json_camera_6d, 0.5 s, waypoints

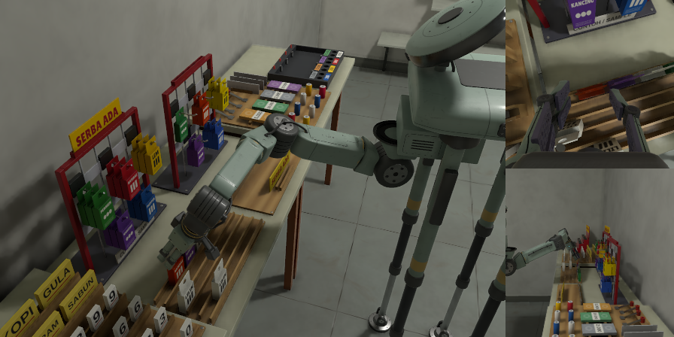R -190 208 1148, -40 52 76, 60 -47 64, 60. Base. Camera 1729, 0 -81 -59
{"arm": {"position": [-0.190, 0.208, 1.148], "rotation": [-0.691, -0.711, 0.128, 0.604, -0.471, 0.643], "gripper": 0.060}, "base": [0.000, 0.000, 0.000]}

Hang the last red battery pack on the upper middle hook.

{"arm": {"position": [-0.195, 0.227, 1.160], "rotation": [-0.786, -0.618, 0.000, 0.423, -0.538, 0.729], "gripper": 0.060}, "base": [0.000, 0.000, 0.000]}
